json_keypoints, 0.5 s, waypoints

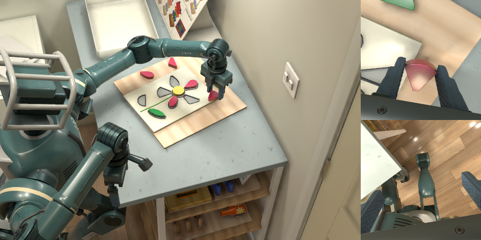R 312 -164 1113, 0 0 -100, 0 -100 0, 110. L 545 383 929, 1 0 -100, 80 -61 1, 43. Base. Camera 564 -924 2321, -7 64 -77, 99 11 0
{"right": {"points": [311.7, -164.0, 1233.3, 311.6, -98.9, 1113.4, 311.7, -228.9, 1113.2]}, "left": {"points": [543.5, 382.5, 1048.9, 569.7, 363.4, 929.1, 519.3, 401.8, 928.7]}, "base": [0.0, 0.0, 0.000]}

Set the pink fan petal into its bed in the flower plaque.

{"right": {"points": [311.5, -164.1, 1233.2, 311.4, -99.0, 1113.3, 311.4, -229.0, 1113.1]}, "left": {"points": [466.8, 392.1, 1049.0, 493.1, 397.5, 929.0, 440.9, 386.2, 929.0]}}
